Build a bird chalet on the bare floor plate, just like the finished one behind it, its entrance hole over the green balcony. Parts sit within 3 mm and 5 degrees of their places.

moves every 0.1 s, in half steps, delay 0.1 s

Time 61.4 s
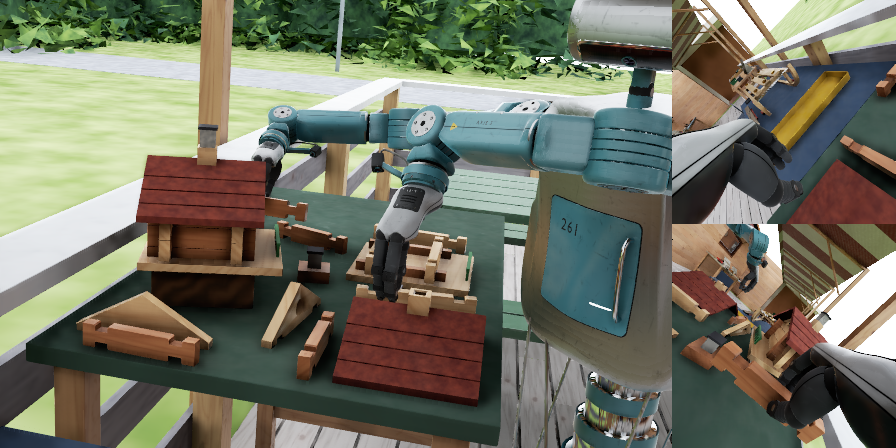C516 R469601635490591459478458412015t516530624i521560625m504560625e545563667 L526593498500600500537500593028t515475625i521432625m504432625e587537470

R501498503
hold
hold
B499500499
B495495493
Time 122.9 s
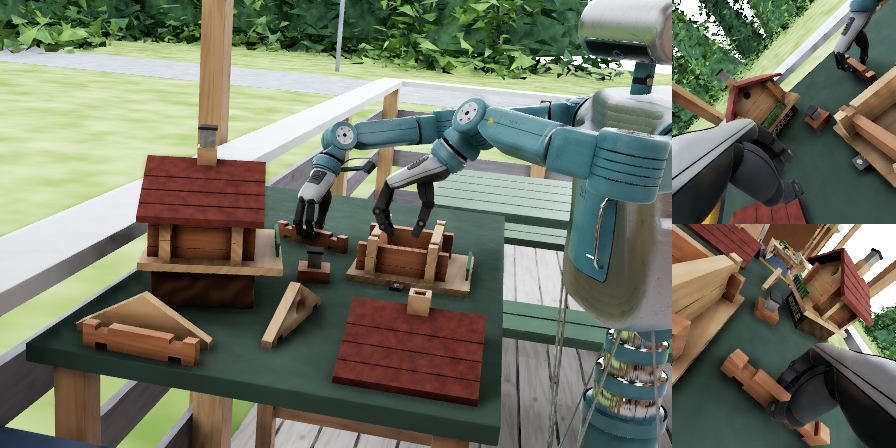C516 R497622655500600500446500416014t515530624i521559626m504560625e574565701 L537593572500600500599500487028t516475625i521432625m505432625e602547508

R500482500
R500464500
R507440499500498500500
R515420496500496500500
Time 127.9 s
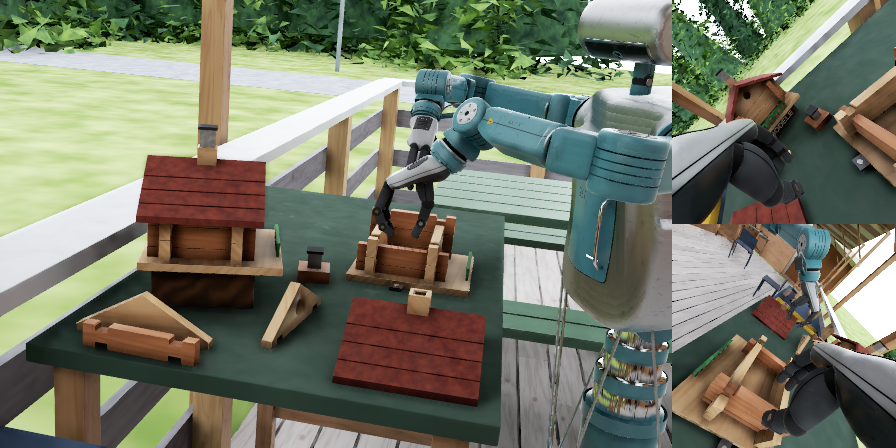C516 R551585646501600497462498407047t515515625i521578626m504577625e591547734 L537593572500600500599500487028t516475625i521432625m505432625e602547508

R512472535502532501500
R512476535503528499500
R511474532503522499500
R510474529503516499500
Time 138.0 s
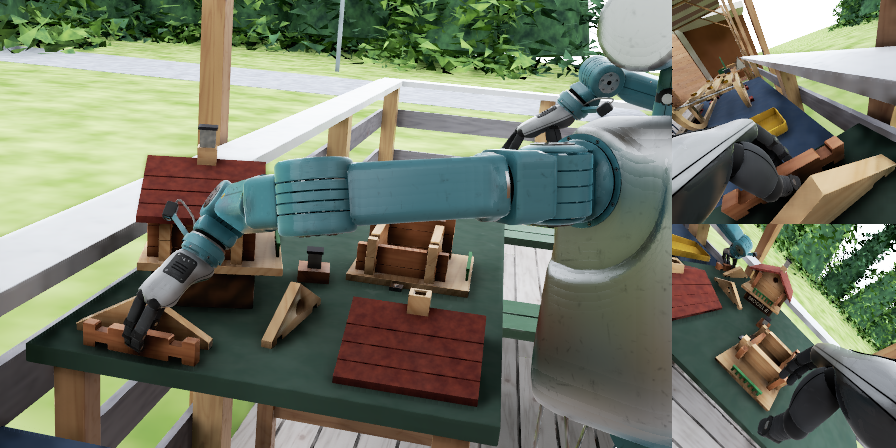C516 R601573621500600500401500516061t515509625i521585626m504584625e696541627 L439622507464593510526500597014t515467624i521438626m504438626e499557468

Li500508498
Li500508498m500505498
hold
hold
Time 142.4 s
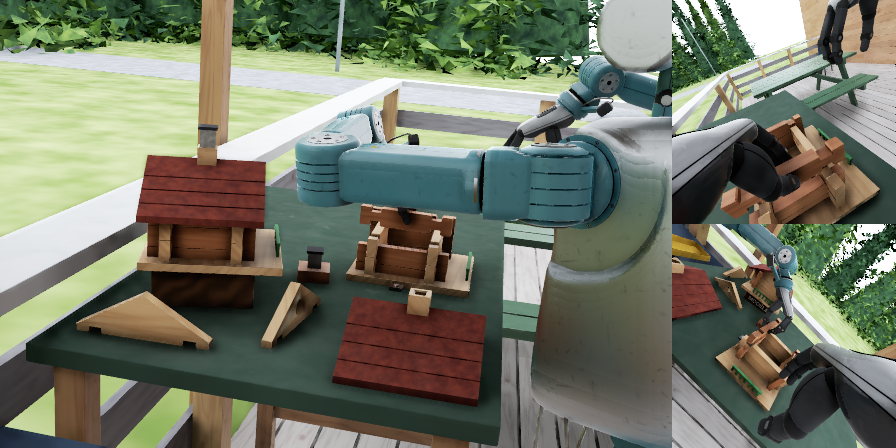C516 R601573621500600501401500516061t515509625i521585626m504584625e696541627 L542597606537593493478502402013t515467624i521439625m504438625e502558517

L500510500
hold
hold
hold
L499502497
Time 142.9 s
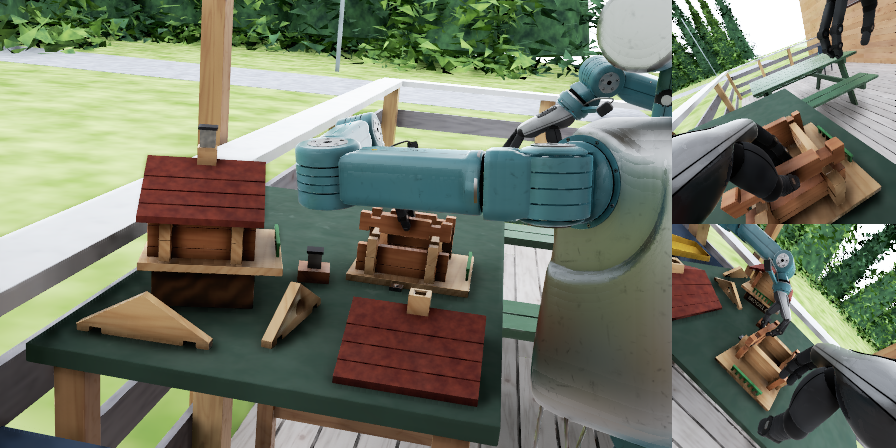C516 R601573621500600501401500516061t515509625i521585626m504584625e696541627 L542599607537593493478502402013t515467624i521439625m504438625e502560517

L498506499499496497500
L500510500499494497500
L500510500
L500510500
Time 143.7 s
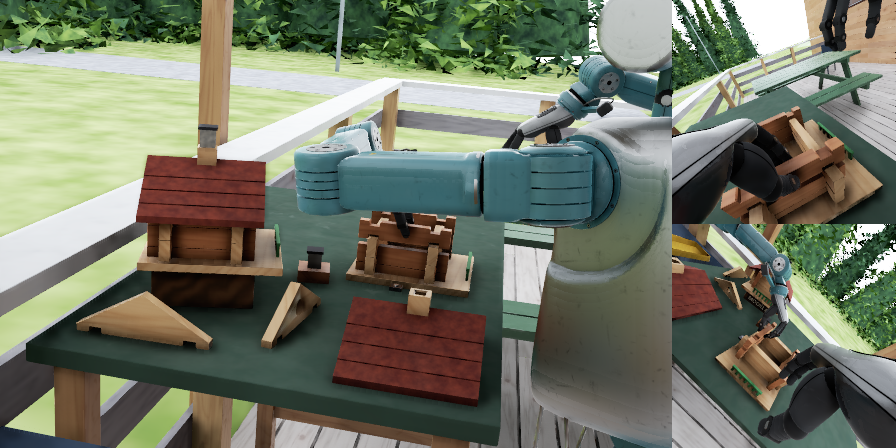C516 R601573621500600501401500516061t515509625i521585626m504584625e696541627 L542603606539592494480501402013t515467624i521439625m504438625e502561516

L500512500
L500510500
L500510500t502489497i499508497
L500508500
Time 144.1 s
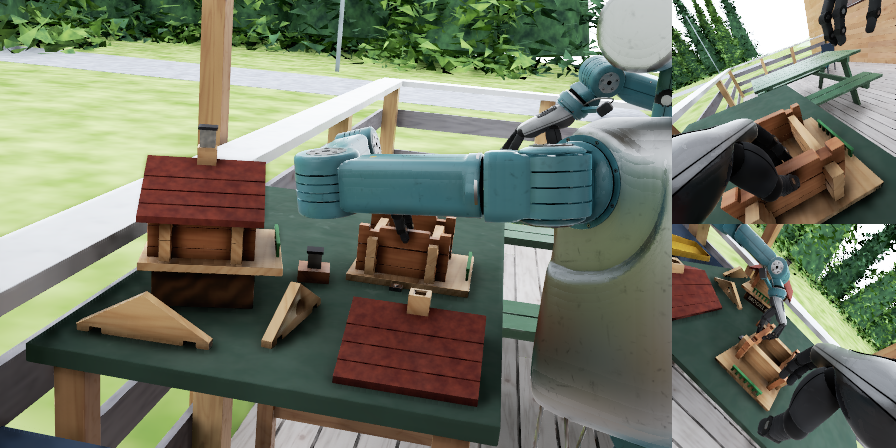C516 R601573621500600501401500516061t515509625i521585626m504584625e696541627 L542605606539592494480501402013t515467624i521439625m504438625e502563516

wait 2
L500502500t501494499i500504499m500502499
L500500500t499500500i501500500m500500501
Lt500501500i500499500m500499500
L500496500t500501500i500498500m500498500
L500482500t500502500i499498500m500498500
L498462499t500502500i500497500m500497500
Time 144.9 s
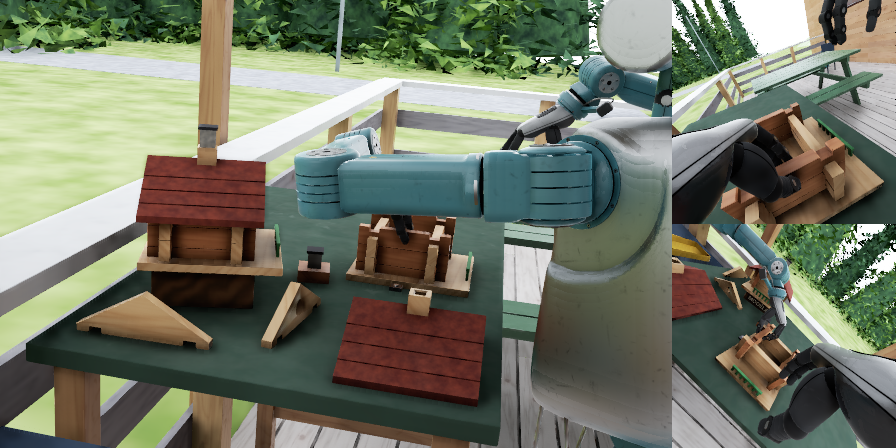C516 R601573621500600500401500516061t515509625i521585626m504584625e696541627 L542605606539592493480501402017t515469625i521437625m504437625e502563516

L492440494t500509500i500492500m500492500
L483424485t500510500i500491500m500491500e491460487
L464420469501500503500
L446426455501500507500i500497500
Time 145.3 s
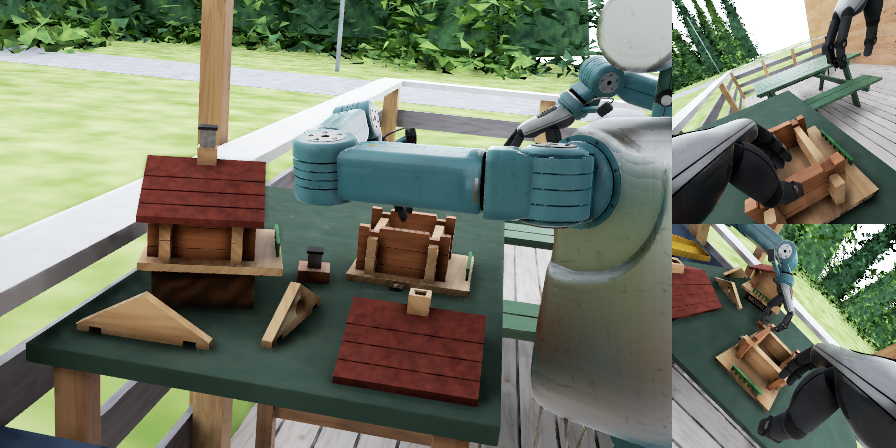C516 R601573621500600500401500516061t515509625i521585626m504584625e696541627 L539591604538592494481502402034t515478625i521429625m504428626e501557514

L435434445501500507500
L429444440501500507500
L425454438500500509500
L424458437500500509500e491478445
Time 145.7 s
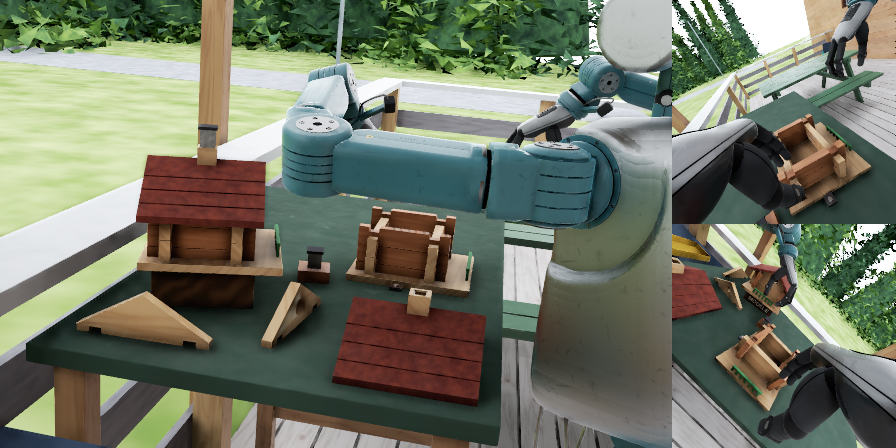C516 R601573621500600500401500516061t515509625i521585626m504584625e696541627 L524578592533594495481502402038t515480625i521427625m504427626e498551503

L423464434500500509500e494480444
L421468434500500509500e496486447
L419472433500500509500e498490453
L419478433500500509500e500496453
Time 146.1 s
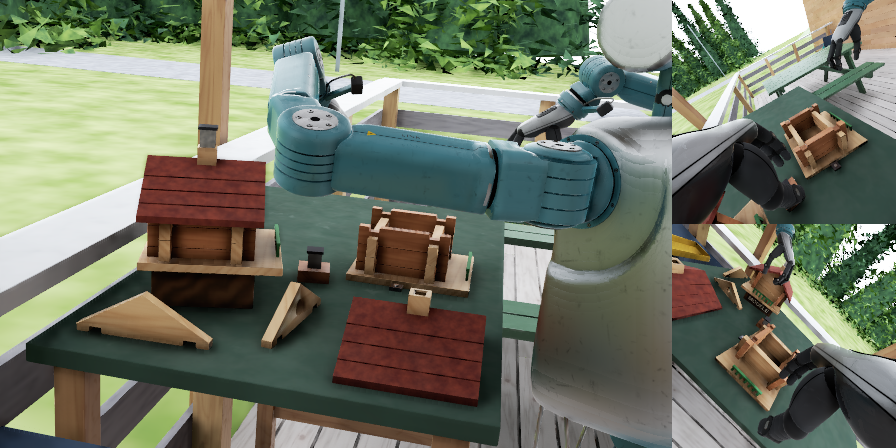C516 R601573621500600500401500516061t515509625i521585626m504584625e696541627 L507570578526596496481501402038t515480625i521427625m504427626e496548490

L419482433500500509500e502494454
L419486433500500509500
L417488432500500509500
L417494432500500509500
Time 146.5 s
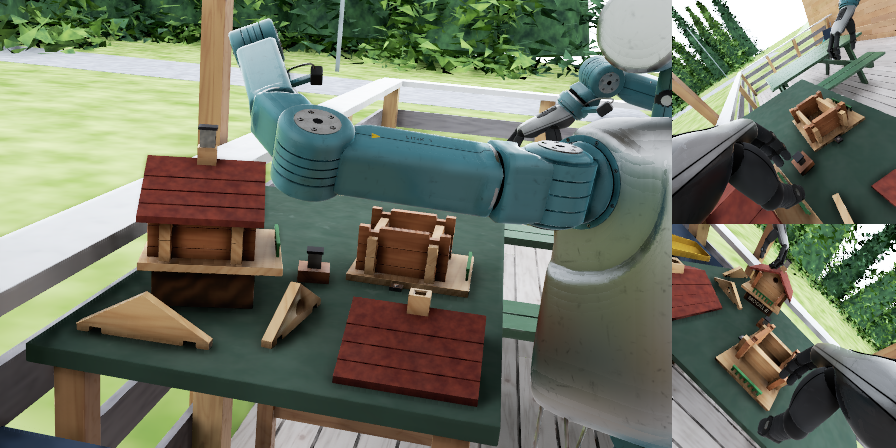C516 R601573621500600500401500516061t515509625i521585626m504584625e696541627 L489566563520598497481501402038t515480625i521427625m504427626e496546481

L417500432499500511500
L417504432499498511500
L418510430502498510500
L420516431502500510500
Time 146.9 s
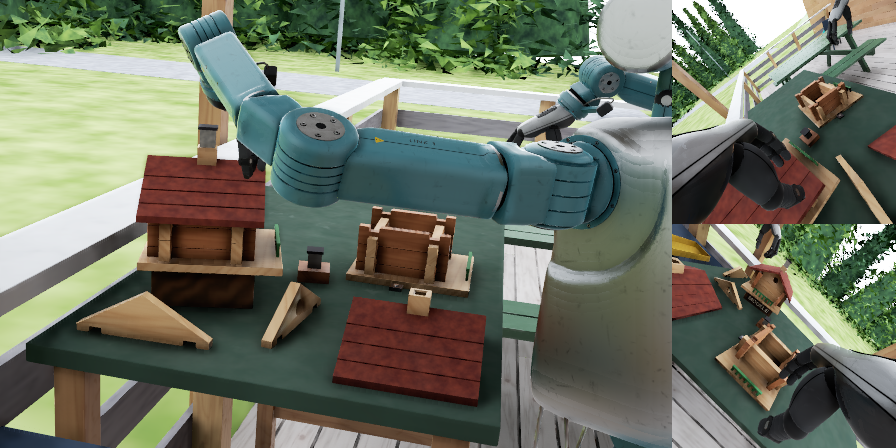C516 R601573621500600500401500516061t515509625i521585626m504584625e696541627 L470566548513599498482501402038t515480625i521427625m504427626e497547475

L419524433499500511500
L422534436499500511500e499496497
L425546440500500509500
L430554442500498509500
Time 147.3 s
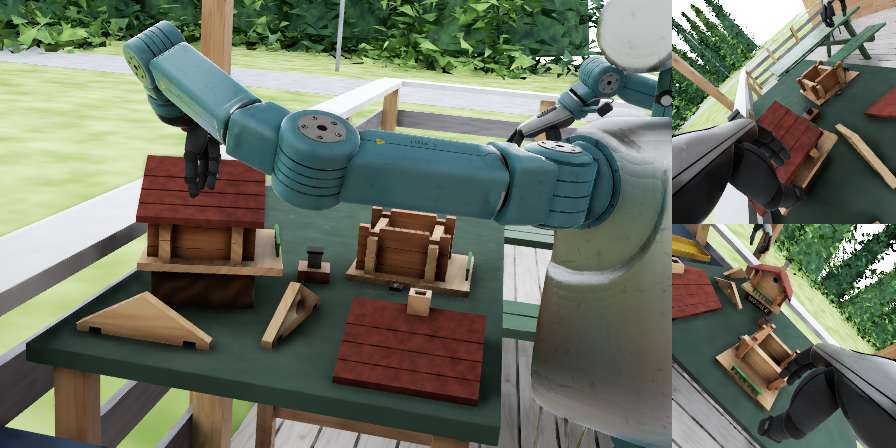C516 R601573621500600500401500516061t515509625i521585626m504584625e696541627 L453573533506600500481501402038t515480625i521427625m504427626e497547473

L439570451500500509500
L449582458501500507500
L463584471
L477580483498500504500
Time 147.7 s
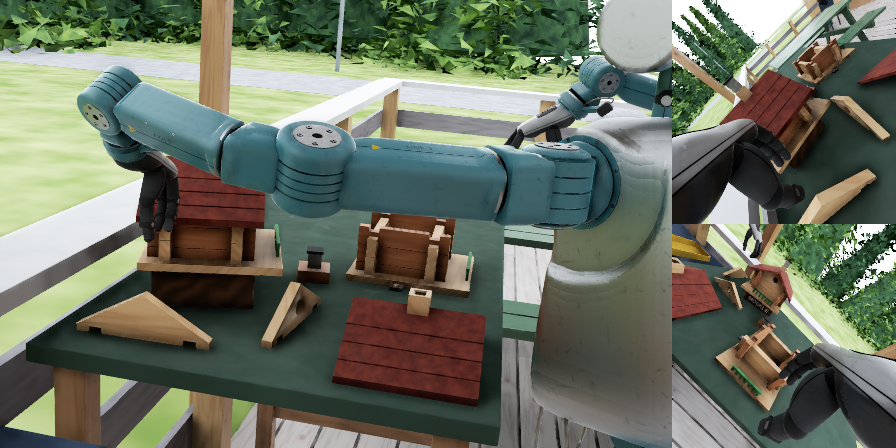C516 R601573621500600501401500516061t515509625i521585626m504584625e696541627 L440589522502600501482501402038t515480625i521427625m504427626e497550475

L488570492
L495556496
L498536499
L498522499
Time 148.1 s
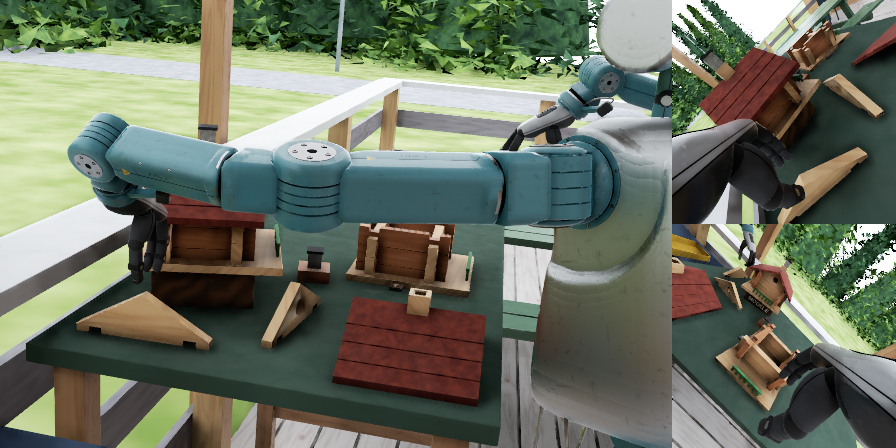C516 R601573621500600501401500516061t515509625i521585626m504584625e696541627 L438603521500600500482500402038t515480625i521427625m504427626e497556477

L500510500
hold
hold
L500512500
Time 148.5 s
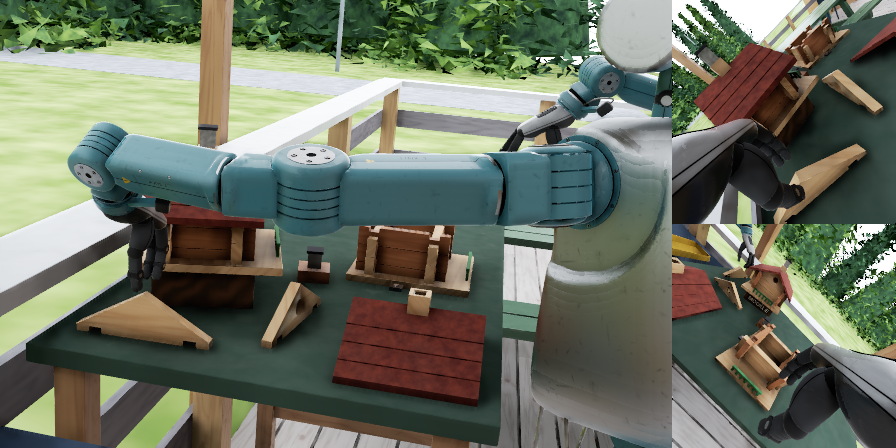C516 R601573621500600501401500516061t515509625i521585626m504584625e696541627 L438605521500600500482500402038t515480625i521427625m504427626e497557477

L500526500
L500534500
L500536500t500495500i500502500m500503500
L500528500t500493500i500505500m500506500
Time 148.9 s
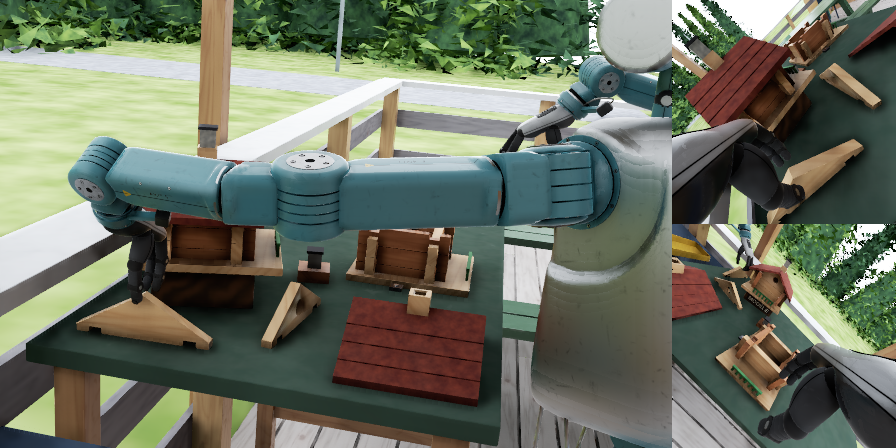C516 R601573621500600501401500516061t515509625i521585626m504584625e696541627 L438610521500600500482500402038t515480625i521427625m504427626e497559477

L499518502t500493500
L500508500t500494500i500505500m500506500
Lt500495500i500505500m500506500
Lt500495500i500505500m500506500
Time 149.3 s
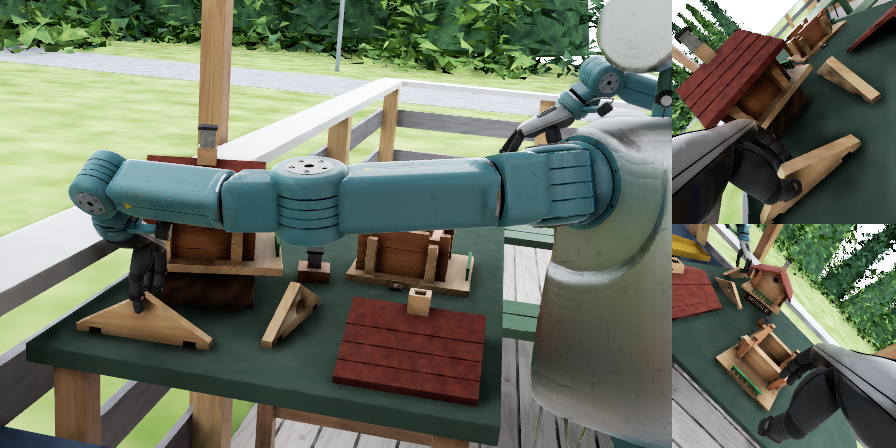C516 R601573621500600500401500516061t515509625i521585626m504584625e696541627 L438614521500600500482500402023t515472625i521433625m504434626e497561478

Lt500495500i500505500m500506500
Lt500495500i500505500m500506500
Lt500499499i500505500m500501499
Lt500496499i500501500m500502499
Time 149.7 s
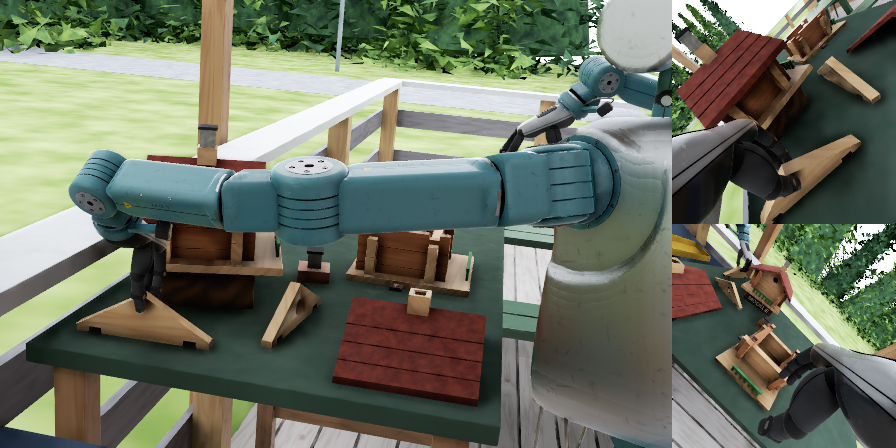C516 R601573621500600501401500516061t515509625i521585626m504584625e696541627 L438614521500600500482500402015t515469625i521438626m504439627e497561478

Lt501491497i500503498m500503498
Lt501486496i500505498m500505498
Lt501485496i500507498m500506498
L500496500t501487496
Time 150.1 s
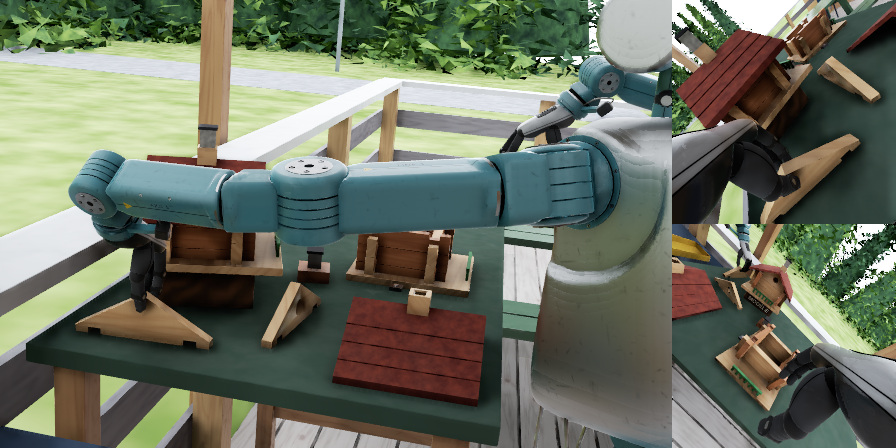C516 R601573621500600501401500516061t515509625i521585626m504584625e696541627 L438614521500600500482500402013t515467624i521438625m504439626e497561478

L500484500
L500466500i499508497
L503440504500498500500
L507418508500496500500e502464477
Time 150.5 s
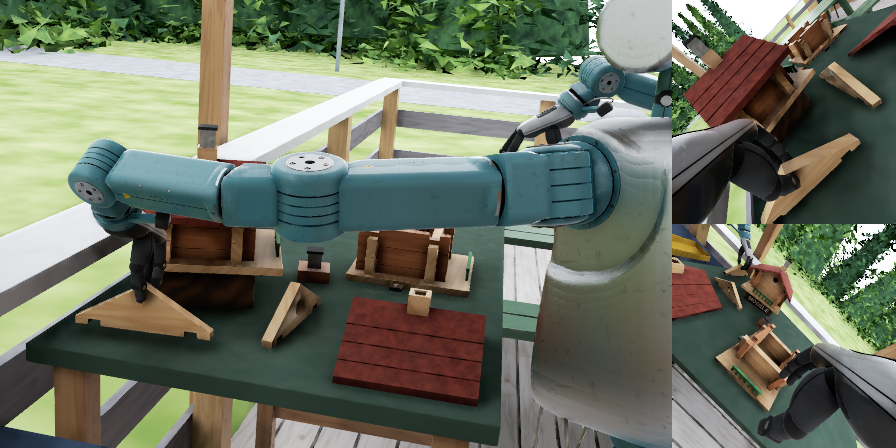C516 R601573621500600501401500516061t515509625i521585626m504584625e696541627 L438609521500600500482500402013t515467624i521439625m504439626e497559477

L515402516500494500500e503460475
L522394524500490500500e502466477
L530394534500486500500e504470478
L538398542500484500500e504472482
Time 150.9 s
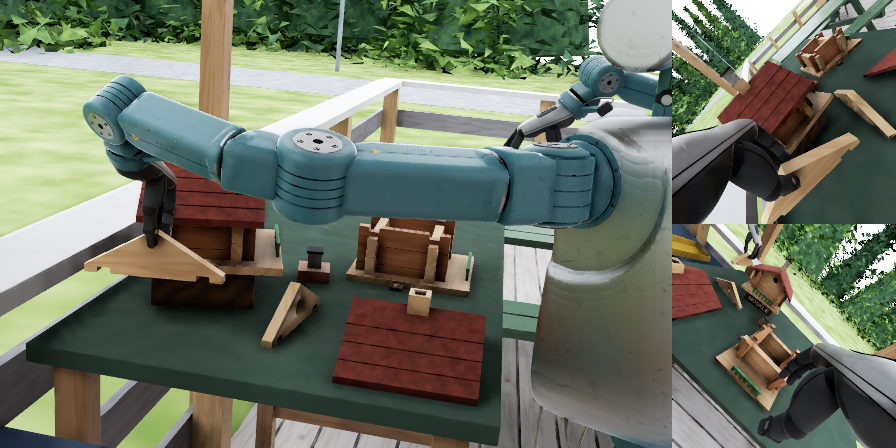C516 R601573621500600501401500516061t515509625i521585626m504584625e696541627 L442587525500600499488499401013t515467624i520439625m504439626e497552472

L543402549500480500500
L549408556501476498500
L554416563501474498500
L559424568500472500500
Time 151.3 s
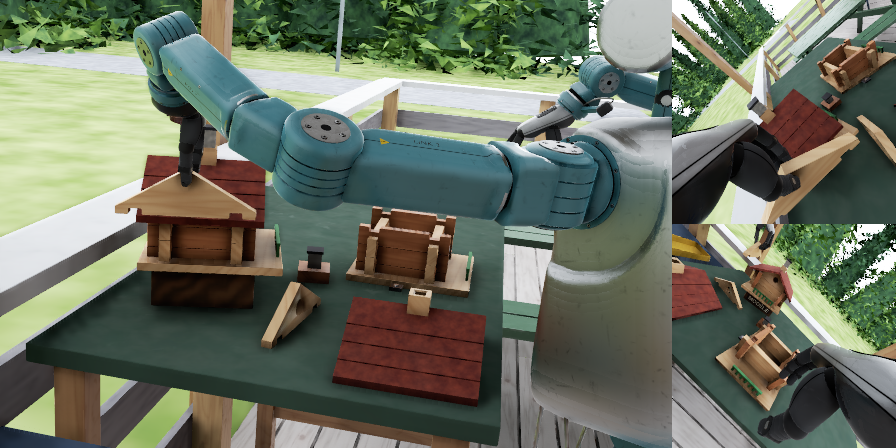C516 R601573621500600500401500516061t515509625i521585626m504584625e696541627 L451566536500600499504499400013t515467624i520439625m504439626e498546470

L561430571500472500500
L565436573503470499500
L568442576503468499500
L570448580501468498500e501464549
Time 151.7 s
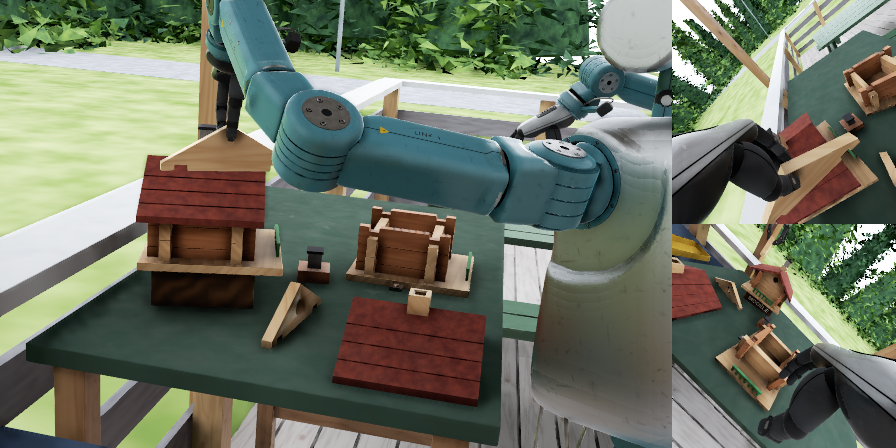C516 R601573621500600501401500516061t515509625i521585626m504584625e696541627 L465552552500600499526499403013t515467624i520439625m504439626e498542474

L571456583501466498500
L572462585501464498500
L574470586501464498500
L576476587500466500500
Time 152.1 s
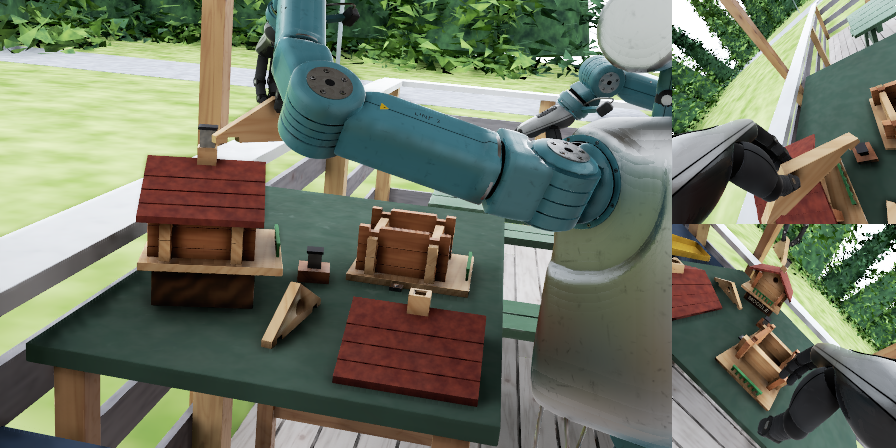C516 R601573621500600501401500516061t515509625i521585626m504584625e696541627 L481542570501600499550499413013t515467624i520439625m504439626e498534487

L578484588500464500500e525458587
L578490588501464498500t500487497i500507498
L576498587501464498500
L575508589500464500500
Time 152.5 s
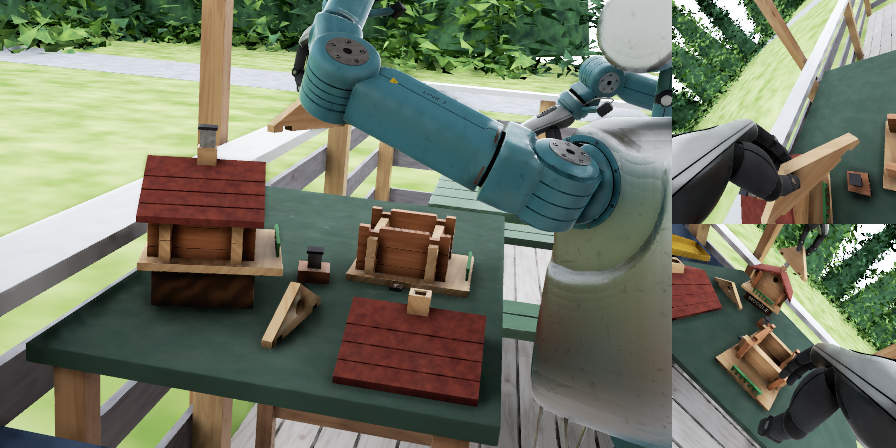C516 R601573621500600501401500516061t515509625i521585626m504584625e696541627 L497539589502600499571498430013t515467625i521439625m504439626e503526506

L575518589500464500500
L576526587500464500500e566486593
L571540583500466500500e571494589
L568552576502468501500
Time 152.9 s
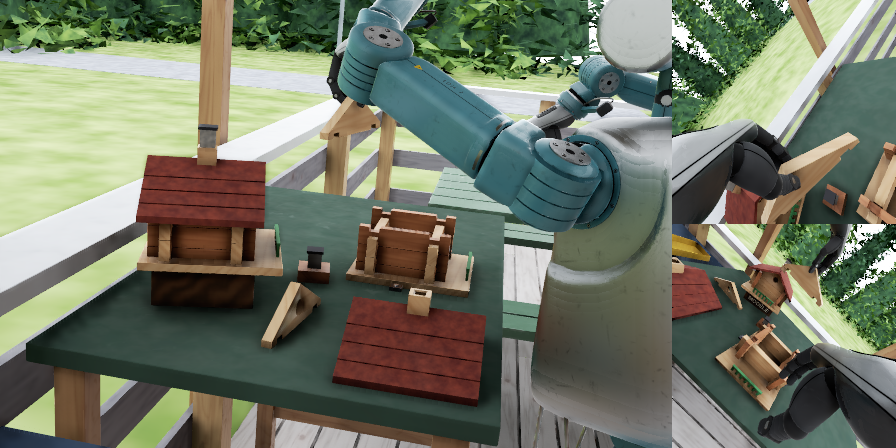C516 R601573621500600501401500516061t515509625i521585626m504584625e696541627 L514544609502600499588498452013t515467625i521439625m504439626e516522528

L561568571503472499500
L554580563501474498500
L545590550500480500500
L535596539500486500500
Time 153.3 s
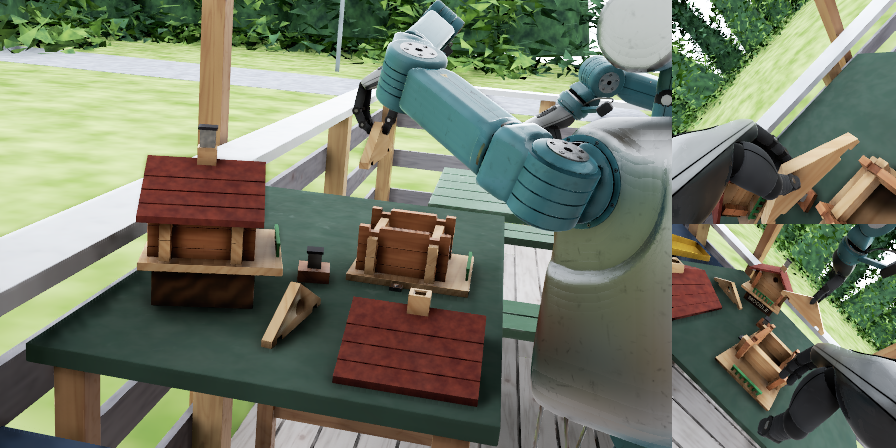C516 R601573621500600501401500516061t515509625i521585626m504584625e696541627 L527560623503600500596497471013t515467625i521439625m504439626e530527545

L521592526502490501500
L511582514502494501500e506536516
L506568507
L504552502
